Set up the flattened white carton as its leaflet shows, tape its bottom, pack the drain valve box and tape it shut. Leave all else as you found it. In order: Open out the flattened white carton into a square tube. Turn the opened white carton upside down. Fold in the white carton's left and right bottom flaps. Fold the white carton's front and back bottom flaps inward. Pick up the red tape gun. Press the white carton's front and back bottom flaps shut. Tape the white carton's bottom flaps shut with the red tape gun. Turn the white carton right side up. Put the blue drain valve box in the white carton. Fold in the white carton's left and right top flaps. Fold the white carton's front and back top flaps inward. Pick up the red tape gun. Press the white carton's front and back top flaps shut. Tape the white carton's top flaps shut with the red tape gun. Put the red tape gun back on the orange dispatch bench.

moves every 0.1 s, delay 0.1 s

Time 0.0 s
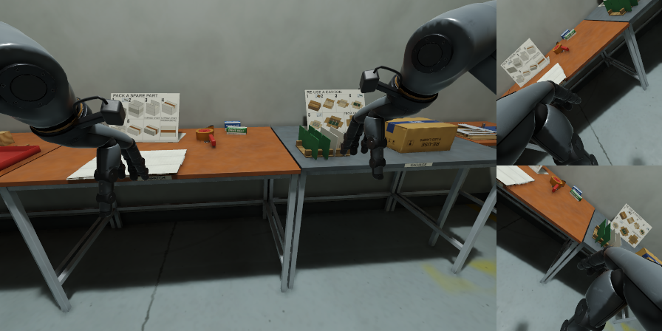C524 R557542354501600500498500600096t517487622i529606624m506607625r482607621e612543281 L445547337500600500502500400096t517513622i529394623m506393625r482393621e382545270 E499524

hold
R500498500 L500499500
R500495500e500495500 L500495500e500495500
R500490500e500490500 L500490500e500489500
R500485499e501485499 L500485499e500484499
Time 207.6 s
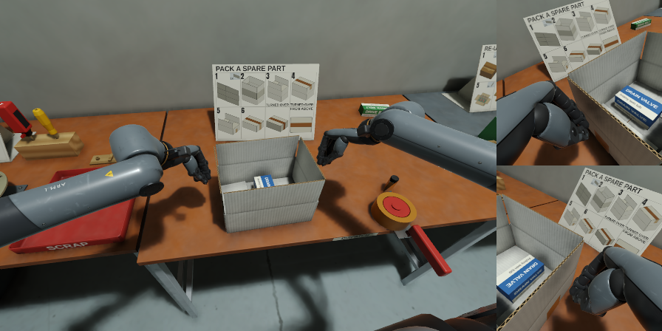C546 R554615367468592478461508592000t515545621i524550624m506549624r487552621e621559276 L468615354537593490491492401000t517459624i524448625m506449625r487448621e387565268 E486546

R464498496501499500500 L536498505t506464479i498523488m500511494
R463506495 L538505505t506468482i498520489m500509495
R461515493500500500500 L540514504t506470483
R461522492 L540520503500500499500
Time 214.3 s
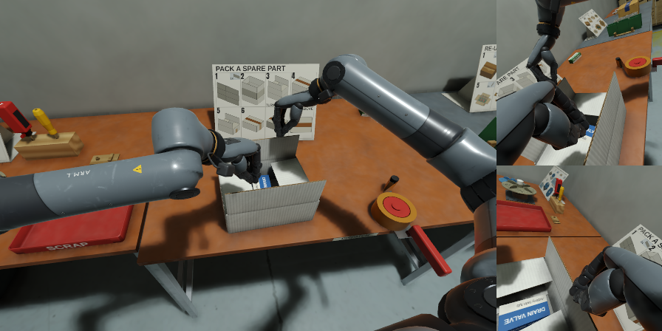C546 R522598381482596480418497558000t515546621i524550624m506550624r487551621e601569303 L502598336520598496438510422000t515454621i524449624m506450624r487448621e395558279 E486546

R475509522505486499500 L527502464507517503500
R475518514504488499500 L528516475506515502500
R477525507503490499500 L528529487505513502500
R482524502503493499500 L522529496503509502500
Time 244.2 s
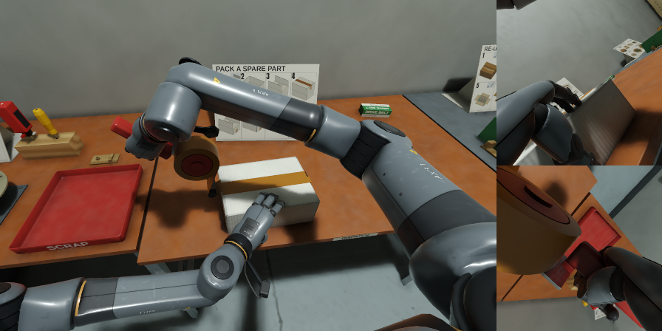C545 R440583359463524590448575458000t530573598i526578624m506531575r489523573e555565325 L513635333531577556462564433089t517506624i528400625m506400624r483401621e405595267 E486546

R479523496502500482500 Li499509502
R479524495502500482500
R479524495502500482500 Li499509501
R480523495502500483500
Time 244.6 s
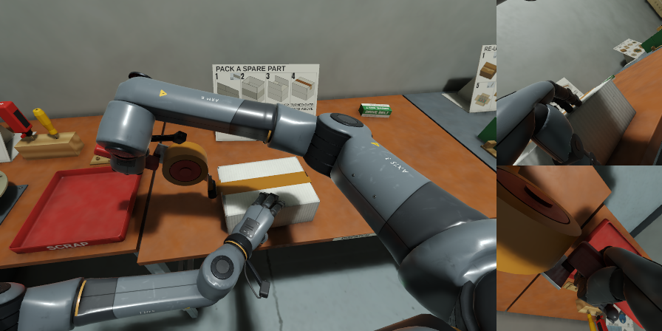C546 R431594358470528591469587462000t530573598i526578624m506531575r489523573e537561325 L513635333531577555462564433089t517506624i528401625m506400625r483401621e405595267 E486546

R484524496502500483500
R488526497502500484500
R489527498502500484500 Lm500510501
R491525498501500485500
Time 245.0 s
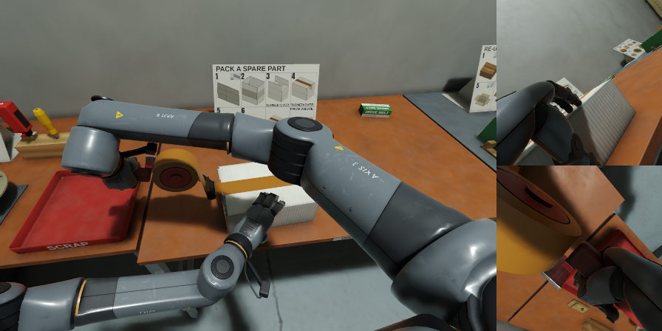C545 R424605356477530592490594467000t530573598i526578624m506531575r489523573e521559320 L514635333531577555462564433089t517506624i528401625m506400625r483401621e405595267 E486546

R495514498500500490500
R499504499
Li499509502
Lm500511501
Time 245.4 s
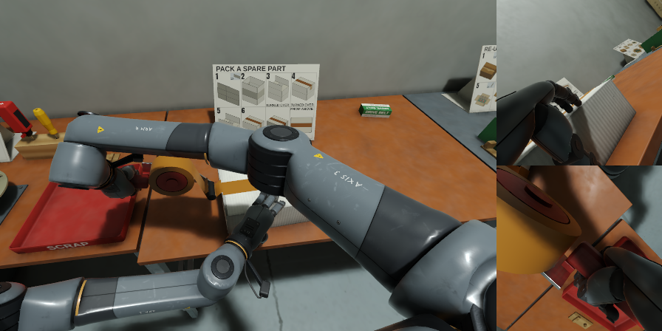C545 R422610356480532593500595468000t530573598i526578624m506531575r489523573e512560315 L514635333531577555462564433089t517506624i528401625m506400625r483401621e406595267 E486546

R501500501500500498500
hold
R504501500500499498500
R509505499501499498500
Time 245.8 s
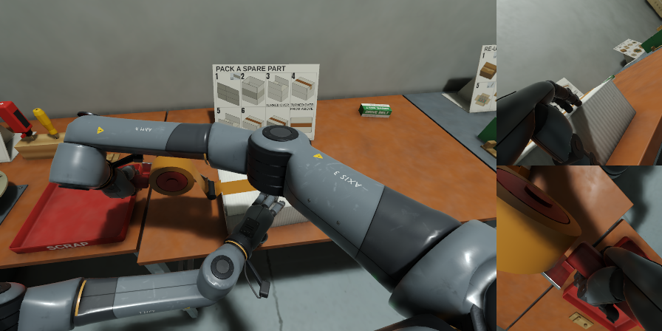C546 R422610356480531593501595468000t530573598i526578624m506531575r489523573e512560315 L514635333531577555462564433089t517506624i528401625m506400625r483401621e405595267 E486546

R512506500
R511502501 Lm500511500
R509496502
R508493502
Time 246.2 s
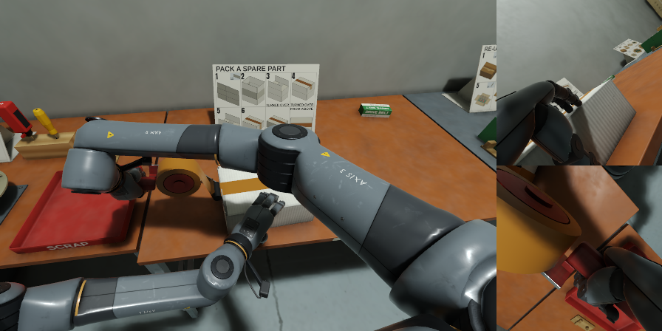C546 R426612355479530593501595470000t530573598i526578624m506531575r489523573e516561317 L514635333531577555462564433089t517506624i528401625m506400625r483401621e405595267 E486546

R508494503
R507497503
R504501502
R503506502500499498500
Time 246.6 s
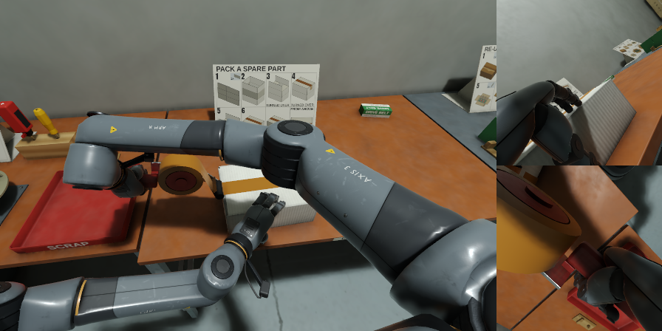C545 R427610356480530593501595469000t530573598i526578624m506531575r489523573e518560318 L514635333531577555461564433089t517506624i528401625m506401624r483401621e405595267 E486546

R503510502
R504512502
R504513503 Li499509501
R505515503 Lm500511501
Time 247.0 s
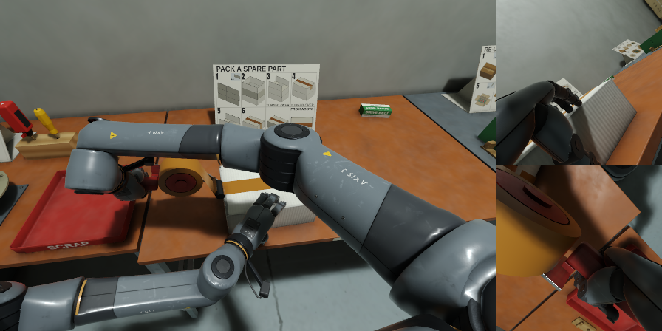C545 R427613356480530593503595470000t530573598i526578624m506531575r489523573e517561318 L514635333532577555461564433089t517506624i528401625m506400624r483401621e406595267 E486546

R505516503 L498507502
R505515503i499493499
R506509504499500505500i499492499
R509498505498500512500
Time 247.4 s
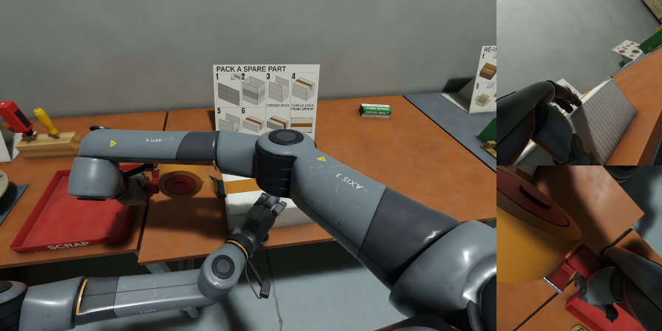C545 R427618356481531593505595470000t529572598i526577624m506531575r489524575e516563316 L515635332532577555461563434088t517506624i528401625m506400625r483401621e406595268 E486546

R511489505497500517500i499491498
R511487505497500518500
R513488506497500519500i499491498 Li499508502
R517489507497499519500
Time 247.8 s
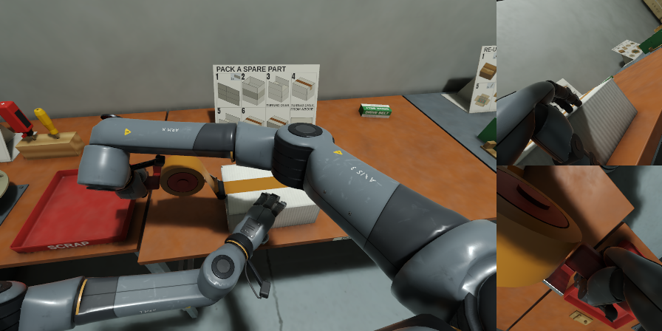C545 R428611356476530592490594467000t529572598i526576623m506532575r488525575e523562320 L514635333532577555461563434088t517506624i528402625m506401625r483401621e406595268 E486546

R520490508497499519500
R522491509497500520500 Lm500511500
R522492508497500520500
R523494509497500520500i499492498
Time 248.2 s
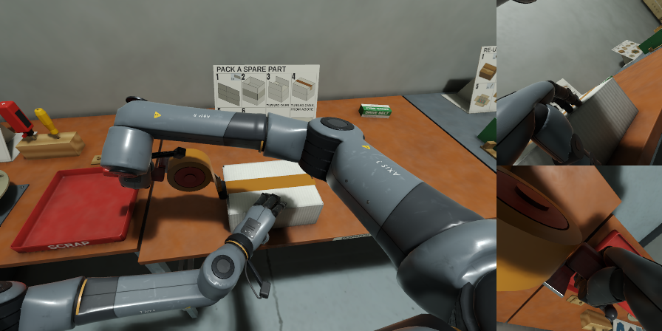C545 R433602357471529591472588463000t529572598i526575623m506531575r488525576e536562325 L515635333532577555460563434088t517506624i528401625m506401625r483401621e406595268 E486546

R529496511498499521500i499491498
R534491512499498523500i499490498
R529486507499498517500
R517493503499499508500r500499499
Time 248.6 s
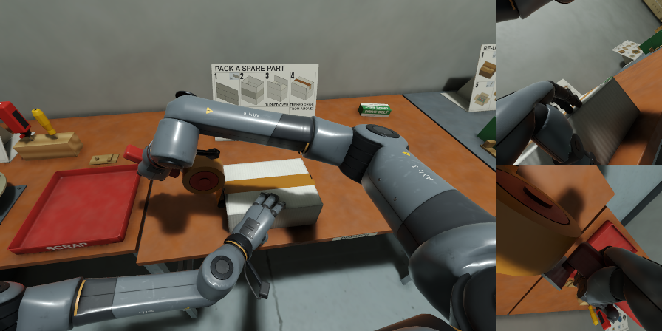C546 R444598359464524590450576459000t530573598i526576622m506531574r489523573e554567324 L514634332532577555461564434086t517506624i528403625m506403624r483401621e405595267 E486546

R507499503 L497508502i499506501m500508501
R504501503 Li499505501
L497508503m500508501
hold
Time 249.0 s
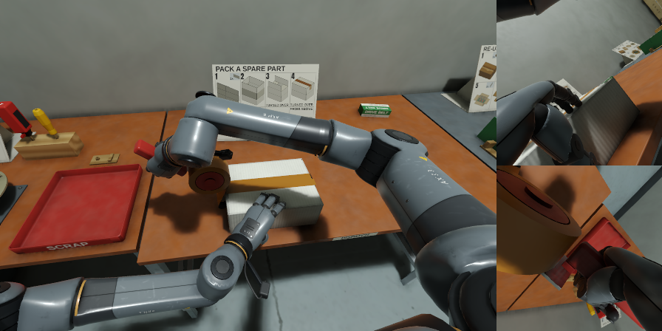C545 R448597360462523590445573459000t530573598i526575622m506531574r489523573e563568323 L514635332532577555461564434087t517506624i528402625m506402624r483401621e405595267 E486546

R494502501500499496500 L497508503i499505500m500508501
R481504498500499494500 Lm500508501
R474502497500500494500 L498508503
R475498496500500496500 Lm500507501
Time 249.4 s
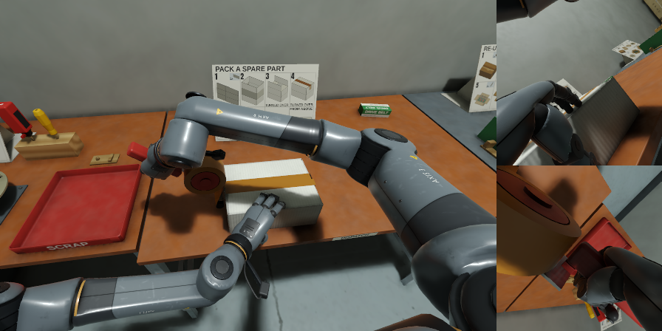C545 R442598359463523590448575459000t530572598i526575622m506531574r489523574e558568324 L514635332532577555461564434087t517506624i528402624m506402624r483401621e405595267 E486546

R484497497
R494498499 Li499505501
hold
Li499504501
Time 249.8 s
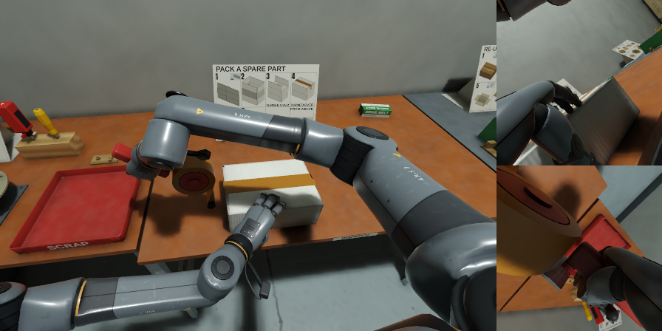C545 R437597358463523590449576460000t530572598i526575622m506531574r489523574e550568325 L514635332532577555461564434088t517506624i528402624m506401624r483401621e405595267 E486546

Li499504502
hold
Lm500507501
R501501501
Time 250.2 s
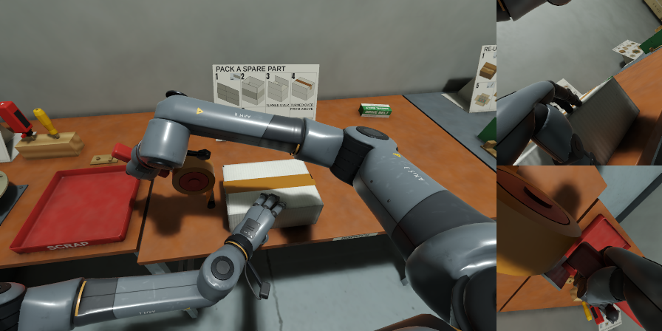C545 R437597358463523590449576460000t530572598i526575622m506531574r489523574e551568325 L514635332532577555461564434088t517506624i528401625m506401624r483401621e405595267 E486546

hold
R500501502
Li499505500
R500500501
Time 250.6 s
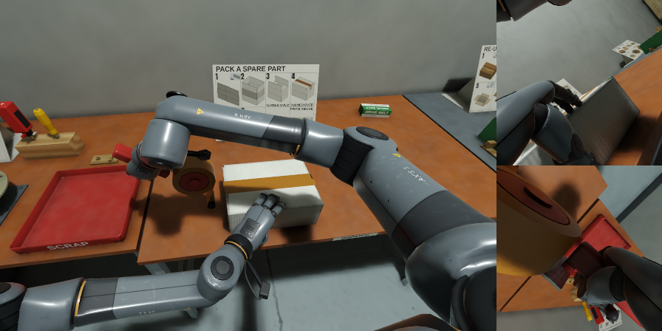C545 R437597358463523590449576460000t530572598i526575622m506531574r489523574e551568325 L514635332532577555461564434088t517506624i528401625m506401624r483401621e405595267 E486546

R502496502499501499500
R507479507498504503500
R513461513498506507500e513487503 Lm500506502
R519452513497505509500e521484503
